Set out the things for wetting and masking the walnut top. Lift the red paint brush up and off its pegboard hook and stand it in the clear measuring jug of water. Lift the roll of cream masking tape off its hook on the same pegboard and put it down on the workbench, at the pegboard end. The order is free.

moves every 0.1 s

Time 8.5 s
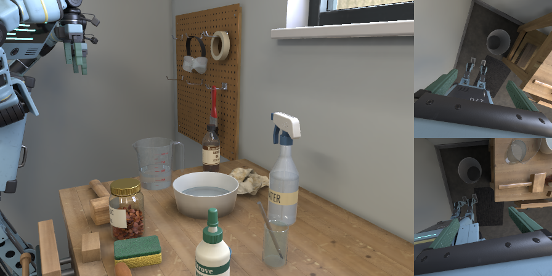C514 R381512563500600500559500419110e342485503 L357527646500600500558500419110e298494691

hold
R501501499501500500500
R503503497502500499500e507508492
R507508493505499498500e513519483
R511512489508499497500e515528475
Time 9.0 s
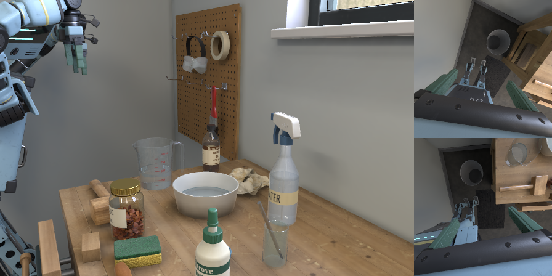C514 R383514562503600505560503420110e345489499 L357527646500600500558500419110e298494691

R515516484511499496500e513536469
R518519481514499494500
R520522480515499494500e510550466
R521522479515499494500e510555470
R520519483513500495500
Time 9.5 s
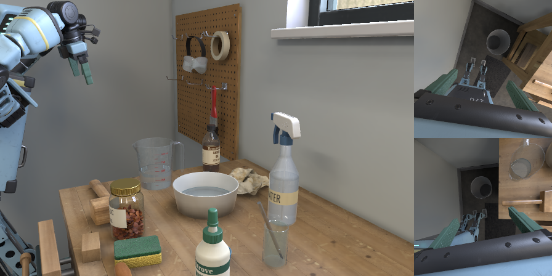C514 R394525551512594532562517423110e351514482 L357527646500600500558500419110e298494691

R518516490511501495500
R518514493509501495500e516544492
R520513497509501495500e512536495
R525513501509502494500
R528512507509504493500
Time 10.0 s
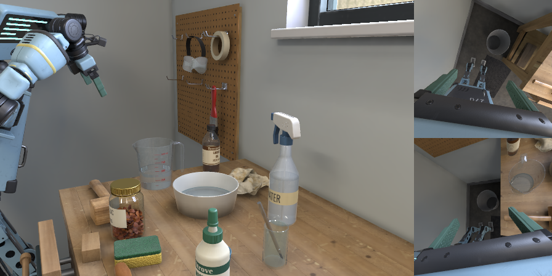C514 R406532549523585548562525426110e357535477 L357527645500600500558500419110e298493691

R530511513508505492500
R532509520507505491500
R535507526505505491500
R536505533504505491500
R538503539503505491500
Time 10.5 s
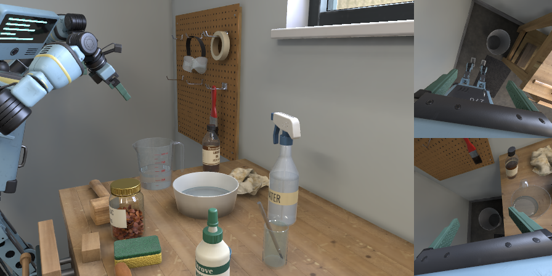C514 R424536563540575553559523423110e364539480 L357527645500600500558500419110e298494691

R538502542502505490500
R539502543502506490500e555537545
R539501543502506489500
R538500543501505489500
R538501542501505490500
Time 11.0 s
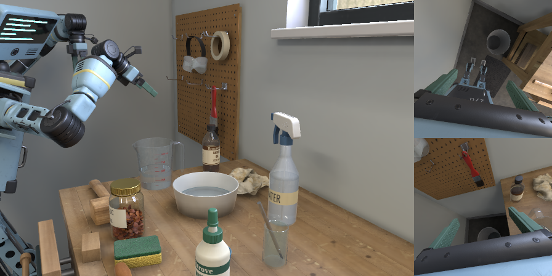C514 R445537586558564551555515418110e391555504 L357527646500600500558500419110e298494691

R538502542502505489500
R539502542502505489500
R539502542501505489500
R538501542501505489500
R538501541501505489500
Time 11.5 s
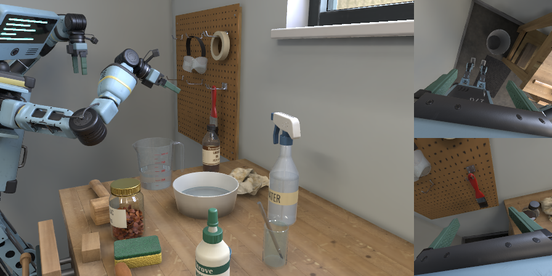C514 R465537609573550546550507414110e402560527 L357527646500600500558500419110e298494691

R537501539500504490500
R534502536500503491500
R529501530501503492500
R523501524501503493500
R516501516500502495500
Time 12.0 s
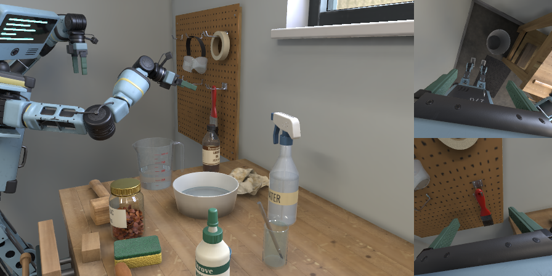C514 R481538626582539542545501411110e406560545 L357527646500600500558500419110e298494691

R510501509500501497500
R505500504
hold
hold
R503502501500500500496
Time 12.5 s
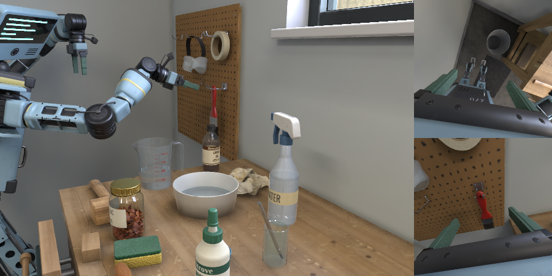C514 R483538627583538542545500411109e406560548 L357527646500600500558500419110e298494691

R507504503500500500483
R513508507
R518511511500500500483e500495510
R523515514e500492513
R525515515500500500484e500490516
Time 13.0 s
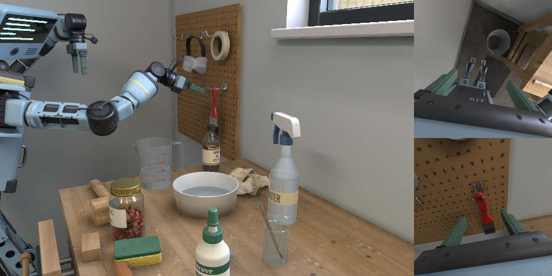C514 R492544633583538542545500411069e406558553 L357527646500600500558500419110e298493690

R525516515e500492520
R524514514500500500492e499491522
R522513513e498489521
R521510511500500499496e498487521
R518509509
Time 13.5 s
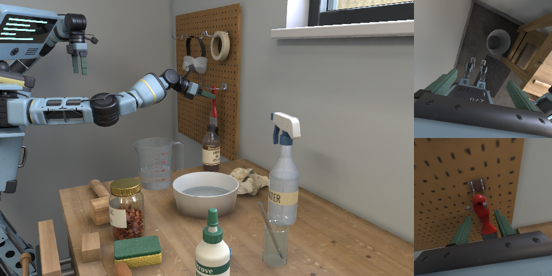C514 R504551640583538542545500411051e406552564 L357527646500600500558500419110e298494691

R516506508
R511504506
R507504503
hold
R501500500500501500497
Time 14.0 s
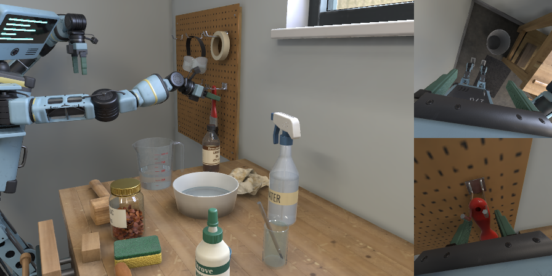C514 R509553642583538542545500411051e404550573 L357527646500600500558500419110e298494691

R500500500500501500497
R500500500500500500460
R500500500500500500460
R500500500500500500466
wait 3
R500501501502500501500
R499503502504500502500
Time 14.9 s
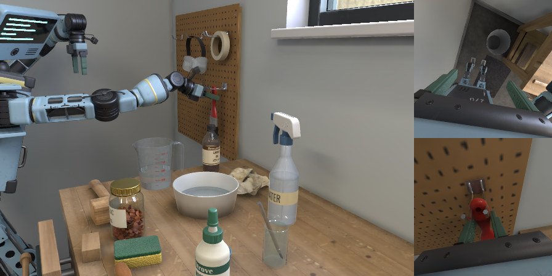C514 R509552642583538541545500411032e404549573 L357527646500600500558500419110e298494691

R498504503508500504500
R498506505511500506500
R497506505512500507500
R497506505512500507500
R496505504511501506500
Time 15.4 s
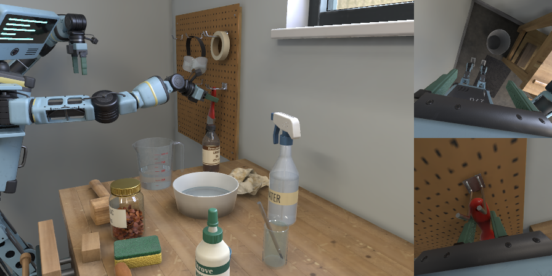C514 R508555644579537548544519412032e404552572 L357527646500600500558500419110e298494691

R494497502509500504500
R488498496
R482500490498500499500
R479498486495500497500
R478494485494499497500
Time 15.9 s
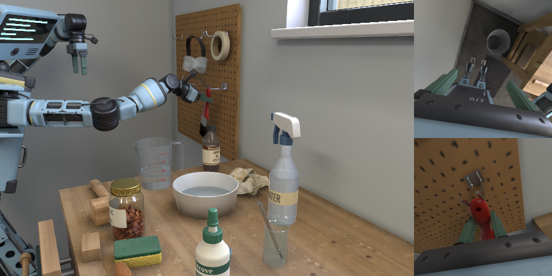C514 R502554642579536549543525413032e406557561 L357527646500600500558500419110e298494691

R477483485493499497500
R477473485493500497500
R477463486493500497500
R478459485493500497500
R479459482494500497500
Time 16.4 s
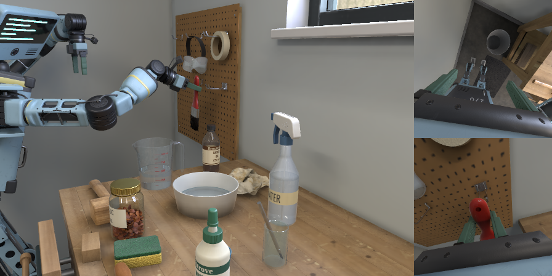C514 R488538633581538545545510411032e407551549 L357527646500600500558500419110e298494691

R480464479495500497500
R481469473495500498500
R482475469496500499500
R484482463497500499500
R485489458498500500500
